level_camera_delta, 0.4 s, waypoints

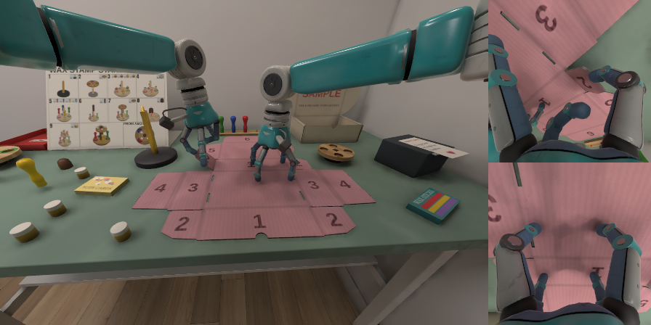R 75 240 386, -1 100 0, -75 -1 66, 106, tips 0 -60 123, 57 0 123, 0 60 123, -64 0 123. L -93 195 410, 16 99 1, -99 16 -6, 13, tips 0 44 116, 98 0 106, 0 17 79, -99 0 106. Base. Head -3 30. Camera 1104, 0 50 87, 100 0 0

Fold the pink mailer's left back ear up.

R501504504500500500499t500500501i502500501m500500500r510500501 L513496506500500496488t500477495i500500500m500500500r500500500 B500500500
